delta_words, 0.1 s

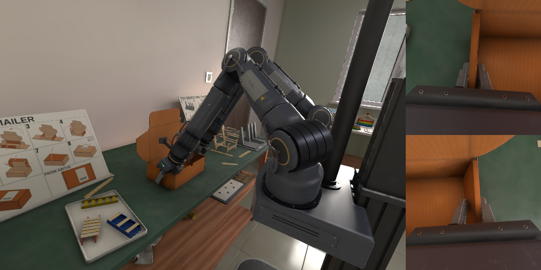R -22 415 915, -38 86 33, 52 -10 85, 25. L -136 439 730, -46 87 18, 53 11 84, 16. Base. Camera 461, 3 30 95, 100 -9 0

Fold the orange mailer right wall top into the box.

R away 2 tipaway 1 close 2 L left 1 down 10 tipleft 1 close 2 B500500500
